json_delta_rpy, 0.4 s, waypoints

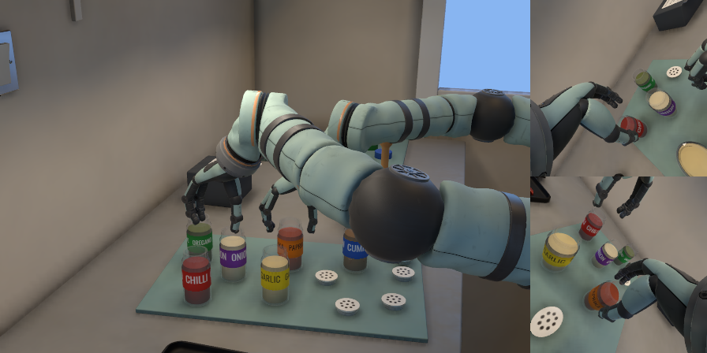R 647 101 86, 0 -1 -100, 93 38 0, 56, tips 13 5 105, 20 73 105, 6 73 106. L 697 241 137, 0 0 -100, -100 0 0, 55, tips 12 -5 104, 20 -73 106, 5 -73 105. Base. Camera 162 933 530, 51 -79 -35, -84 -54 -1

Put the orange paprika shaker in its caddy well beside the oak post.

{"right": {"position": {"x": 0.0, "y": 0.0, "z": -8.0}, "rotation": {"roll": 0.0, "pitch": 0.0, "yaw": 0.1}, "thumb": {"thumb_x": -1.0, "thumb_y": -0.3, "thumb_z": -0.4}, "index": {"index_x": 0.0, "index_y": 0.3, "index_z": -0.1}, "middle": {"middle_x": 0.0, "middle_y": -0.1, "middle_z": 0.0}}, "left": {"position": {"x": -0.2, "y": -0.3, "z": 0.4}, "rotation": {"roll": 0.3, "pitch": 0.2, "yaw": 0.0}, "thumb": {"thumb_x": 0.4, "thumb_y": 0.3, "thumb_z": 0.5}, "index": {"index_x": -0.1, "index_y": 0.6, "index_z": -0.4}, "middle": {"middle_x": 0.0, "middle_y": -0.2, "middle_z": 0.0}}, "base": {"forward": 0.2, "left": 0.1, "turn_left": 0.0}}
